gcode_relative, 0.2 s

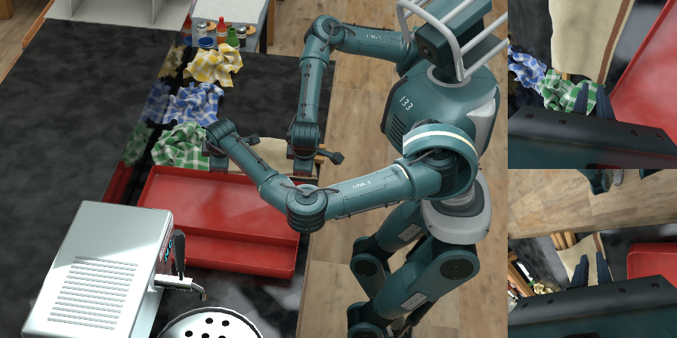R 349 45 47, 0 -49 -87, 0 87 -49, 15. L 574 66 48, 14 -48 -86, -8 86 -50, 15. Base. Camera 285 1518 1359, 10 -74 -67, -99 -14 1

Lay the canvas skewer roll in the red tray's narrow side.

T1 G91 G1 X-0.1 Y-1.0 Z2.7
T2 G91 G1 X0.0 Y-1.0 Z1.9 A0.0 B0.0 C0.0 S15.1
